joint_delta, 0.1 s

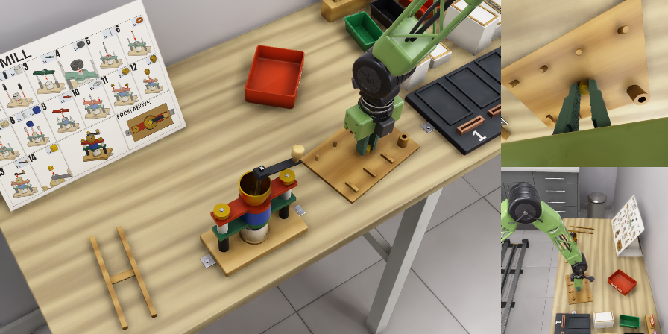R joints 14 47 110 0 22 14, 795 -184 8, 0 0 -100, -46 -89 0, 17. Torso joints 664. Base. Camera 576 704 1099, 30 -53 -79, -87 -50 1

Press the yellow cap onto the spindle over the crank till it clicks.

R499490500500510500492 B500500500
